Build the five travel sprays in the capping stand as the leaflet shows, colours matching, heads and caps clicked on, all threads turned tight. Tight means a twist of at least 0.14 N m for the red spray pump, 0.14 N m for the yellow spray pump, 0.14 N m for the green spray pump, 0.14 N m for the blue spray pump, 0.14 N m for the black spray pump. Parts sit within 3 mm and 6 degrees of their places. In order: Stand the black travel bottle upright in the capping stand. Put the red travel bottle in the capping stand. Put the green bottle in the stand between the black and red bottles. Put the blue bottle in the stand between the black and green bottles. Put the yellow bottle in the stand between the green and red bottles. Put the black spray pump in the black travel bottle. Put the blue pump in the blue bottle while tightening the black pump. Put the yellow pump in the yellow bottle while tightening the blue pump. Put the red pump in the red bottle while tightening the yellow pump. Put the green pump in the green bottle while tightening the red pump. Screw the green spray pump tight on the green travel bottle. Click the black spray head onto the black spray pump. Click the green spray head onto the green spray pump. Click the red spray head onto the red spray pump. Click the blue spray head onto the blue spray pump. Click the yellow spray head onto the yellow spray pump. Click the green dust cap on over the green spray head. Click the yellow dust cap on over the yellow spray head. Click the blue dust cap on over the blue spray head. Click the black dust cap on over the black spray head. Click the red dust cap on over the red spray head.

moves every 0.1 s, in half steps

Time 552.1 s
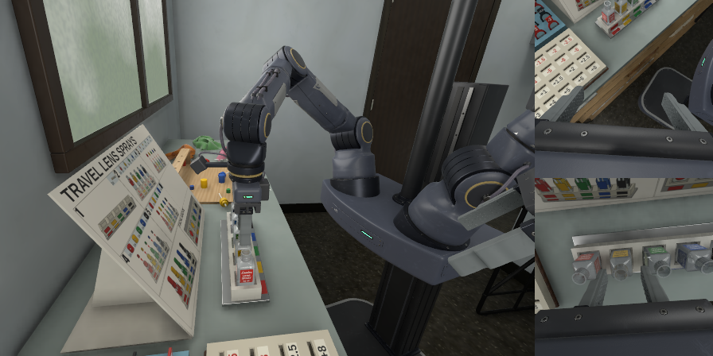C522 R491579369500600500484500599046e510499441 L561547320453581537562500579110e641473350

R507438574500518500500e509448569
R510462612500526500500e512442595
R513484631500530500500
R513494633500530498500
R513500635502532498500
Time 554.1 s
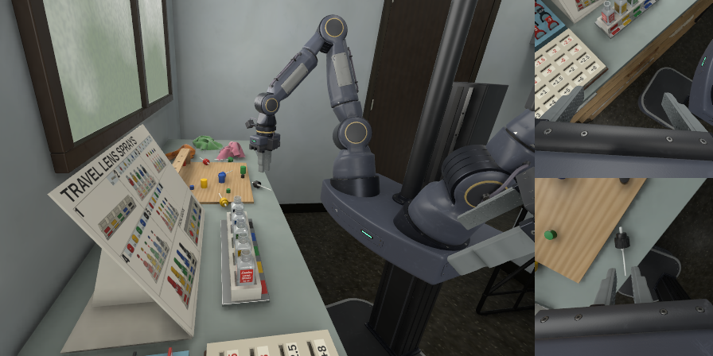C522 R500585476501600499567500575020e549469500 L561547320453581536562500579110e640473350

R502524500
hold
hold
hold
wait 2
R500500500
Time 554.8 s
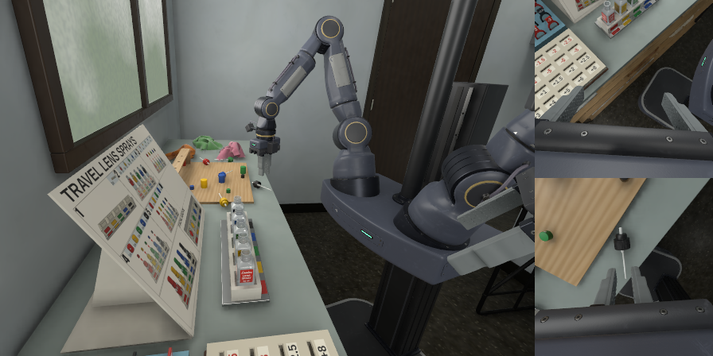C522 R500588476501600498567500574020e546470500 L561547320453581536562500579110e640473350

hold
hold
hold
R502522500502500502500e479510507
R502548502e456518506
R502562502502498502500
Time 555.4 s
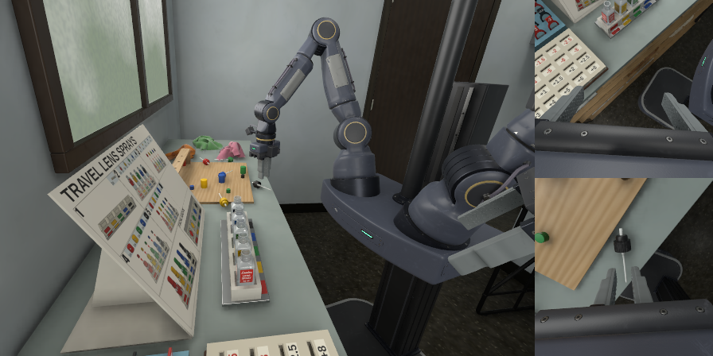C522 R500592476501600500567500574020e541472501 L561547320453581536562500579110e640473350

R500560500
R502546500
R502532502
R502516500
hold
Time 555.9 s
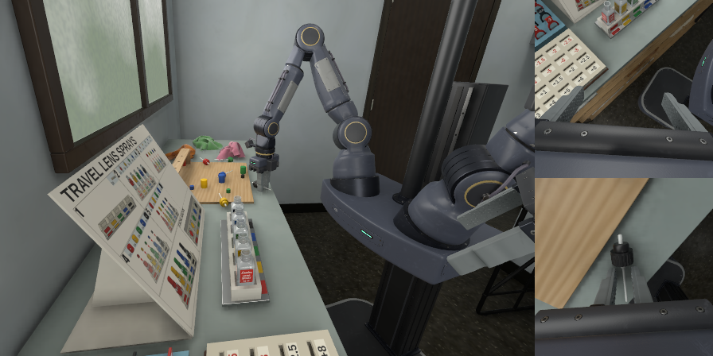C522 R500603476500600500566500575020e531477500 L560547320453581536562500579110e640473350

hold
R502498502500500500480
hold
hold
hold
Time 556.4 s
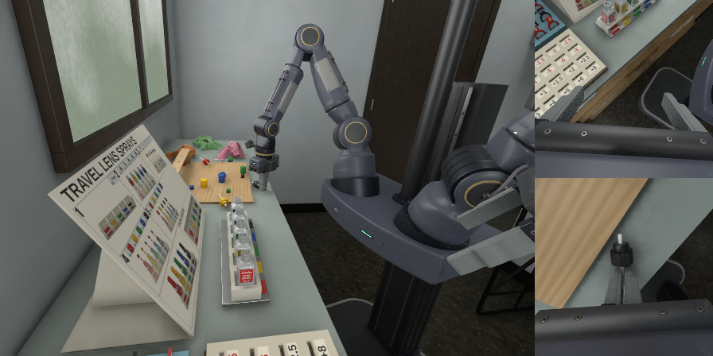C522 R500603476500600500566499575002e531477500 L560547320453581536562500579110e640473350

hold
hold
R500468502
R500438500500498502500
R494418487503482506500
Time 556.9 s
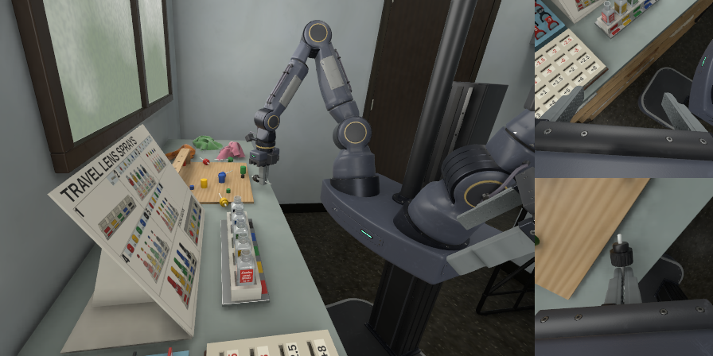C522 R500595476499600501565500576002e537474500 L560547320453581536562500579110e640473350

R488416471507462509500
R478430454510440515500
R470448441509424521500
R467460434507416525500
R469462429503414526500
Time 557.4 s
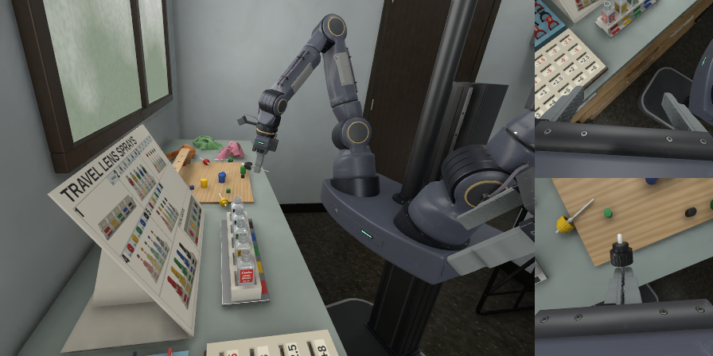C522 R493580462481598502509500600002e547469499 L560547320453581536562500579110e640473350

R471462427499414526500
R471462429495416525500 L499498504500500500460
R470460425491414525500 L480498521505496495460
R472462425487414524500 L459498540513490490460
R477464426484418520500e492508517 L435496557518484486500
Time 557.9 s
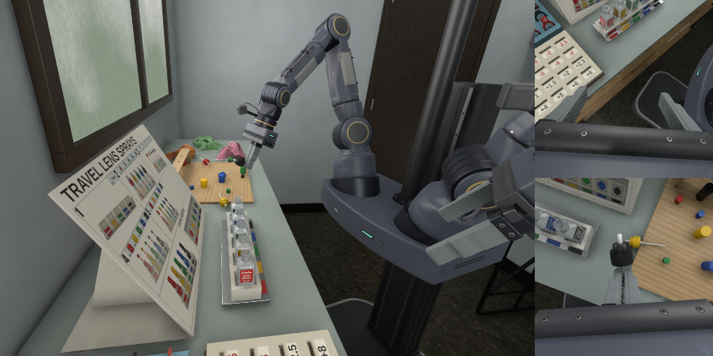C522 R486570442468591474437500578002e550469499 L555546325456581539558492581093e636471351

R479464432484424516500e479514523 L422494566522480483460
R482464434482424514500e465522529 L415494575524478481460
R483464432477422513500e448534535 L413494580527474478470
R487464431477420509500e427552544 L410494582529472474500
R487460429475418507500 L406494583529470472500
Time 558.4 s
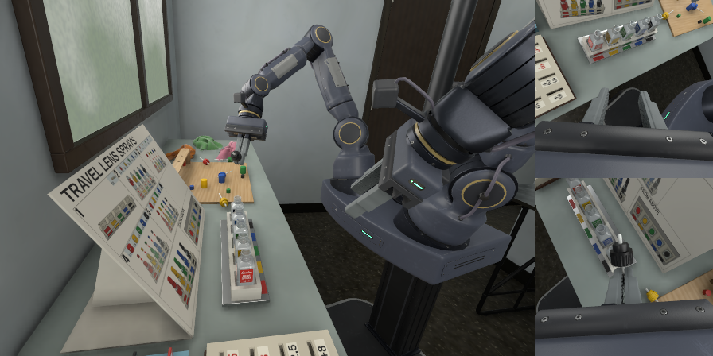C522 R481561424489581442402500520002e539476507 L531545345462579549534463586042e613465357

R491462427474420503500 L402494587528468470500
R496466424474422499500 L400492589530466468500
R505474427480438499500 L404492585530466466500e394510552
R513484430486454498500 L402494585530466464500e394518554
R520496435492474499500 L409494580526470466500e407524548
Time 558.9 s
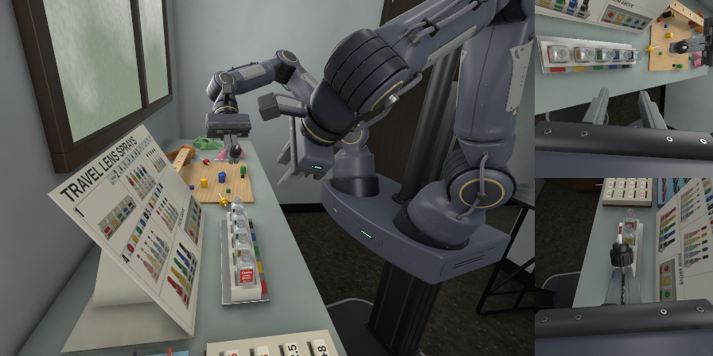C522 R481554405526569432406500465002e513496508 L505544367470576559493437577042e586466369

R524504438496488499500 L422494570523474471500e424526538
R527508440500496500500 L440494554517480478500
R527510440 L458494538512486484500
R527510442 L475496523507490491500
R522508453 L491498509
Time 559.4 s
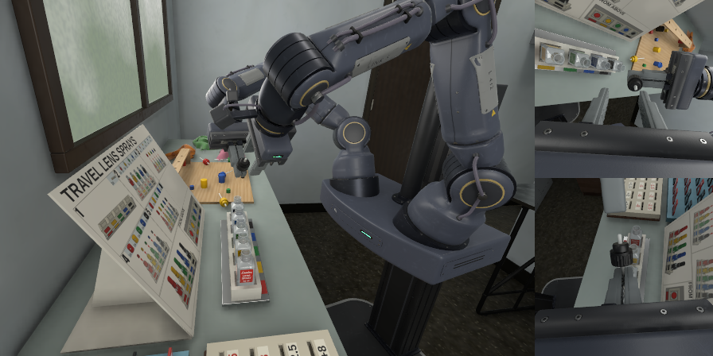C522 R487557390528569433408500461002e506499498 L492543378474573563471432567042e572471376

R518504467
R508502485
L502498500500500500500
hold
hold
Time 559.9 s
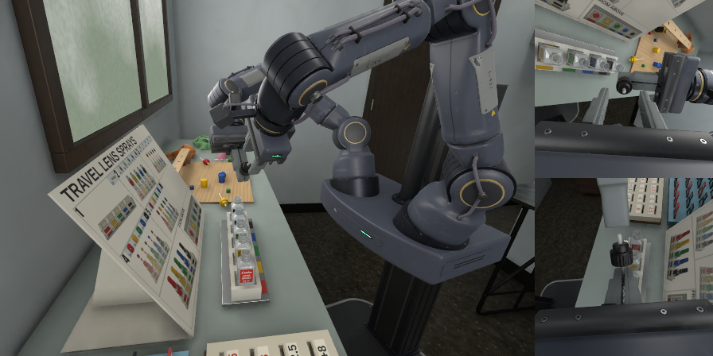C522 R488558387528569433408500462002e505499495 L492543378474573563471432567042e572471376

L496518515504500503500
L488536532509500505500
L486540536508500503500
L491530527
L498516516
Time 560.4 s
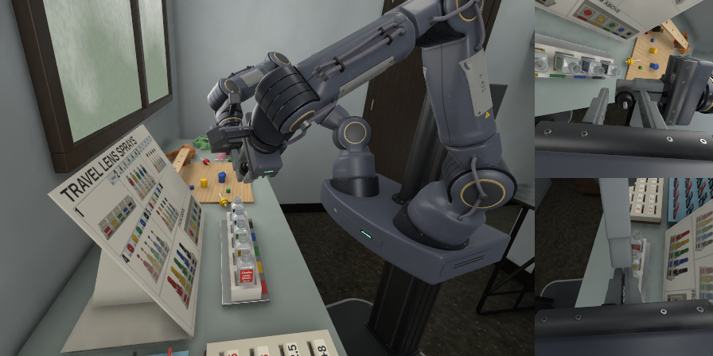C522 R488558387528569433408500462002e505499495 L489551385473570566473428564042e568473377

hold
hold
L502498500500500500475
hold
hold
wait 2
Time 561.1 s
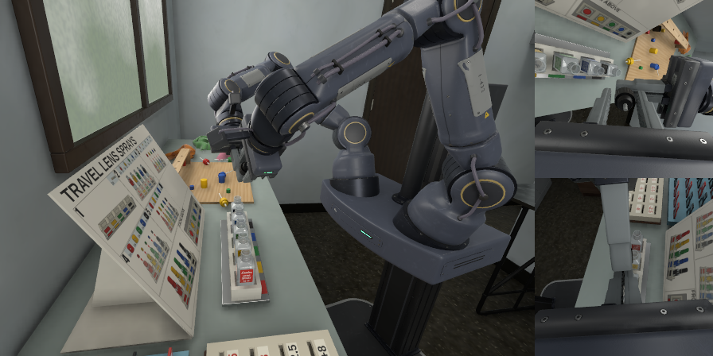C522 R488558387528569433408500462002e505499495 L489551386473570566473428564028e568474377

hold
hold
R502498500498500500500
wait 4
L504498498
hold
hold
L504498499
hold
hold
R502498502500500500514
hold
hold
hold
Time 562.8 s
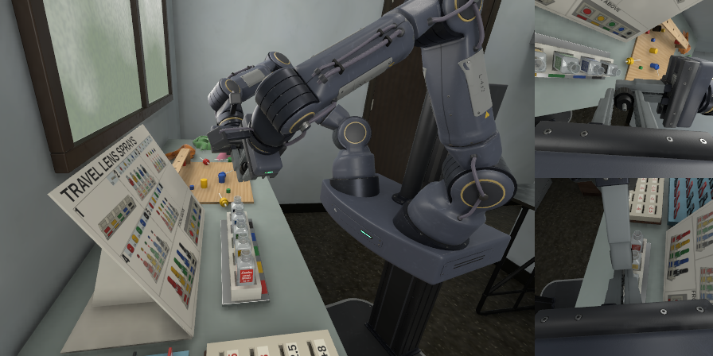C522 R489558387528569433408500461006e505499495 L489551385473570566473428564026e568473377

hold
R502498500
R497488510
R490470530
R476458562504500501500
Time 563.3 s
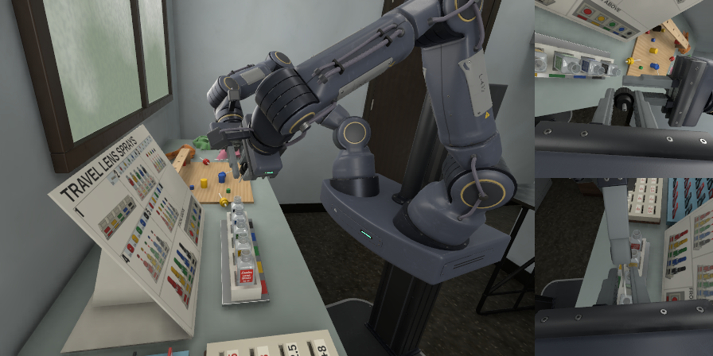C522 R487555390528569433408500461016e507498497 L489551385473570566473428564026e568473377

R464464595511500505500
R453476621519500508500 L501498504497494494500
R446494632526500511500 L500498512495484480500e496502531
R444504634530500510500 L497500523494470467500e494502551
R446508634530500510500 L494500529492456457500
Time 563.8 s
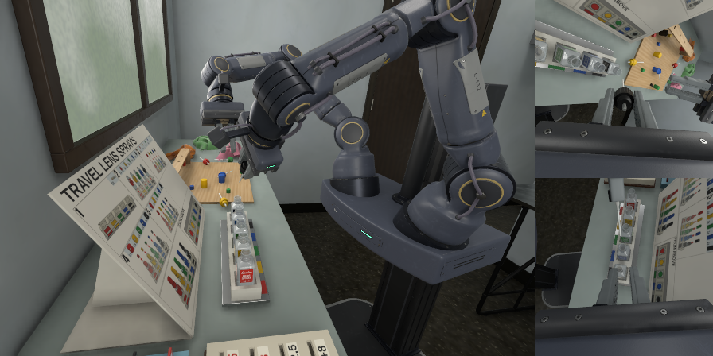C522 R475551419523580445408500462016e517491506 L489551388475575562457434562026e568474382

R445508638530500512500 L494500533489444449500
R445508638530498512500e514498516 L494500533487436447500
R455514625528506511504 L494500533487428449500
R477524602523522507500 L494500531487422449500e488530582
R494536596523540505500 L496498531486420453500e486536580
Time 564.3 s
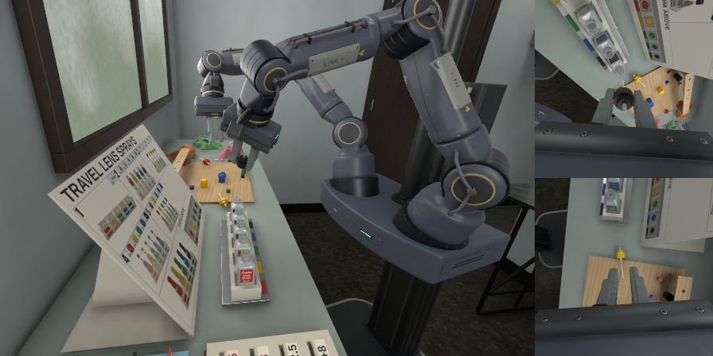C522 R462554451512593464405500468016e523488511 L486551396483590540407471525026e566477402

R500548613527556505500 L496498531485416458500e486540576
R501556633533564504500 L494498531483414462500e485544570
R502560645534568500500 L494498531482410466500e482550567
R503558633530564496500 L494498529480414472500e483550559
R505560622528560494500 L494500529477412477500
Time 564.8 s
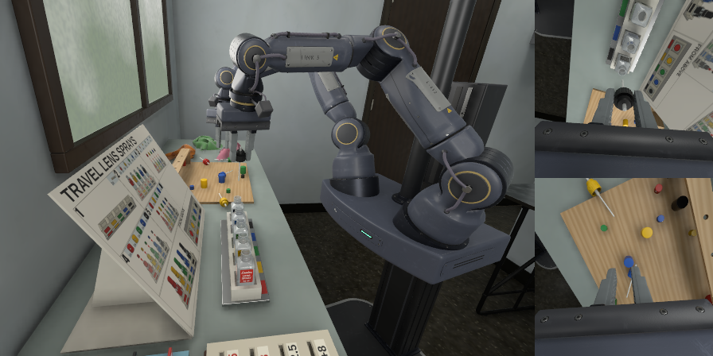C522 R462569485498599487402501522020e534482513 L484551404493599516412501453026e563489420

R506560594523546493500 L495510527477420481500
R504562562515530494500 L497526525482432486500
R502556534510516497500 L500538516489454493500
R504548514504508499500 L501542506496480499500
R504534503 L504534499498494500500
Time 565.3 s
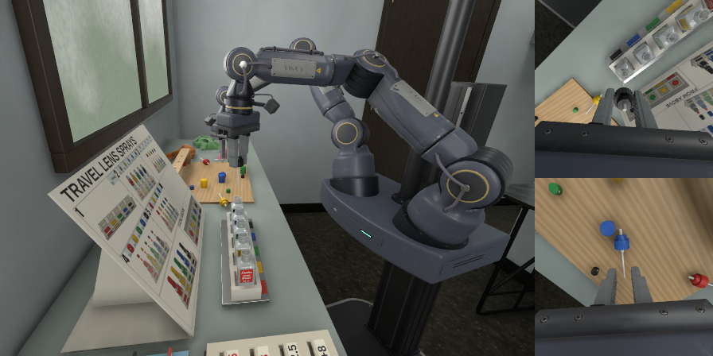C522 R462584500501600500411501546020e529486514 L483558410500600500445500416026e559499428

R504516501
R502502500
hold
hold
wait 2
R504498498
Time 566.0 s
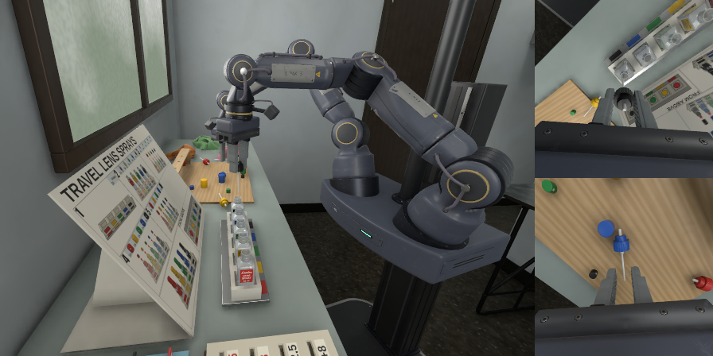C522 R463586500500600500411500547020e528487515 L483560410500600500445500416026e559500429

R503496496
hold
hold
hold
L502522498
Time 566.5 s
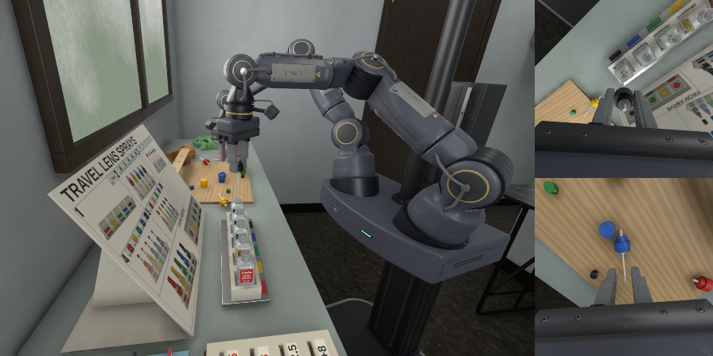C522 R463586500500600500411500547020e528486514 L483560410500600500445500416026e559500429

R504502499 L502548498e489524511
R504522501 L504570498e488532516
R504544503 L504572498e490530515
R504556501 L502562500e489526511
R504556499 L502546500e491520507
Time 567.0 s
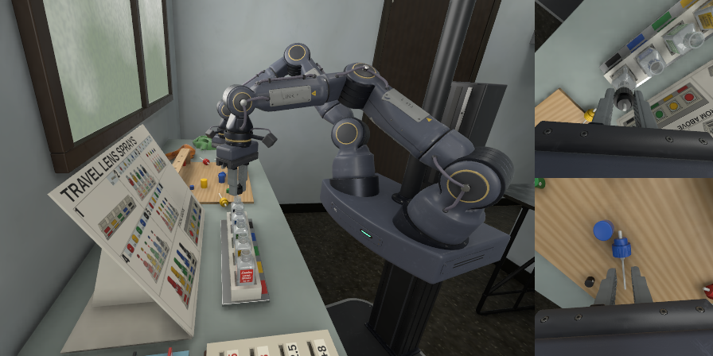C522 R463595500501600500412501547020e525490516 L483577410500600500445500416026e557506432

R504546499 L504532498e493516505
R504532499 L504526498
R502514498 L502514500
hold
hold
R502498500500500502480
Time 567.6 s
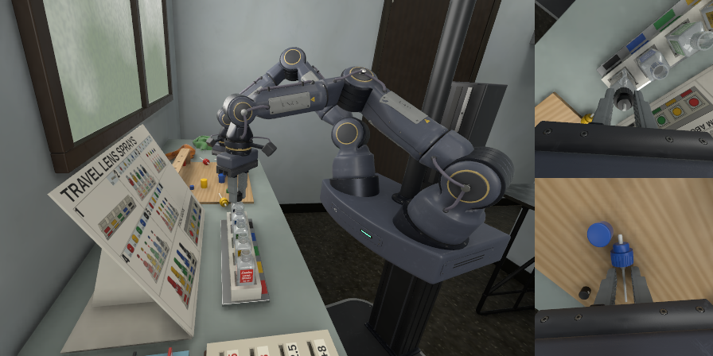C522 R463601500500600500411500547020e522493516 L483581409500600499445499416026e557508433

hold
hold
hold
hold
hold
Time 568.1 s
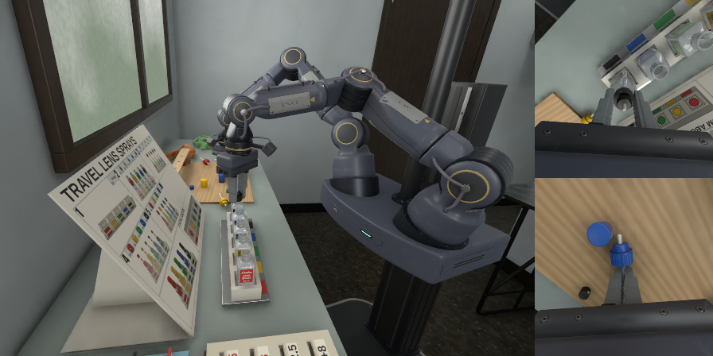C522 R463601500500600500411500547002e522493516 L483581409500600500445499416026e557508433

hold
hold
R502470500 L504502499502536500500
R502442498 L504504499502574500500
R501420490498494500500 L504504499502598500500e496484484
R499412474494482501500 L504504499502610498500
